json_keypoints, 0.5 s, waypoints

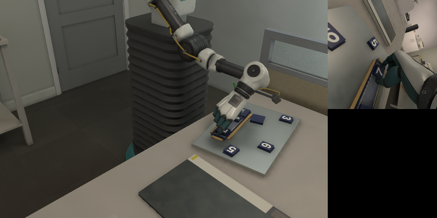R 525 -313 784, -33 -5 -94, 12 -99 1, 22, tips 14 18 125, 15 67 126, 7 44 67, -10 42 60, -21 40 55. Base. Camera 1008 -1117 1419, -59 62 -52, 72 69 0
{"arm": {"points": [564.5, -306.8, 896.8, 522.7, -292.0, 783.3, 527.9, -334.0, 783.8], "thumb": [14.5, 17.8, 124.7], "index": [15.2, 66.6, 126.1], "middle": [6.9, 43.7, 67.4], "ring": [-9.7, 41.9, 60.3], "little": [-21.0, 40.4, 54.7]}, "base": [0.0, 0.0, 0.000]}

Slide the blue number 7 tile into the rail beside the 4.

{"arm": {"points": [565.1, -300.5, 897.0, 522.8, -283.5, 783.5, 529.0, -330.4, 784.0], "thumb": [15.4, 18.1, 124.7], "index": [15.3, 75.8, 126.0], "middle": [5.8, 43.7, 72.8], "ring": [-9.7, 39.9, 63.3], "little": [-21.1, 39.3, 59.0]}, "base": [0.0, -0.1, 0.000]}
